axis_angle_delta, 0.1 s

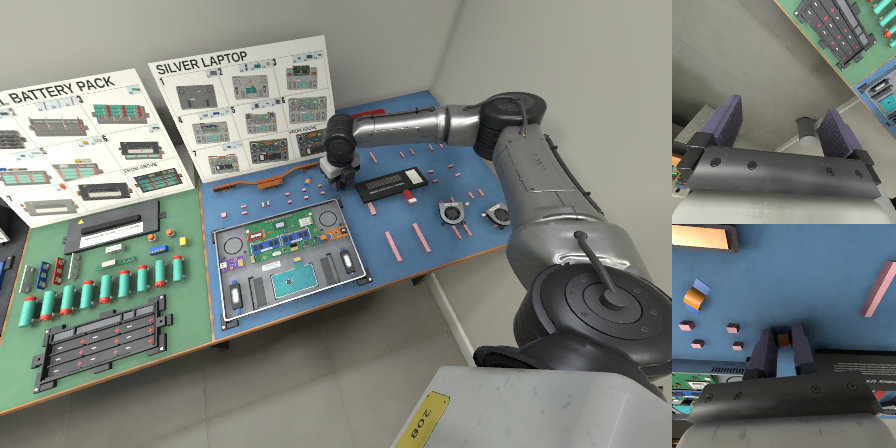R 499 -392 15, 1 0 -100, -27 -96 -1, 22. L 511 403 334, 0 0 -100, 0 -100 0, 94. Base. Head -48 62. Camera 203 -48 611, 31 -35 -88, -74 -67 0

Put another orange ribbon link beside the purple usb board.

right position: 0.0 0.0 0.0; gripper: 1.1
left position: 0.0 0.0 0.0
base: 0.0 0.0 0.0
head: 0.1 0.0
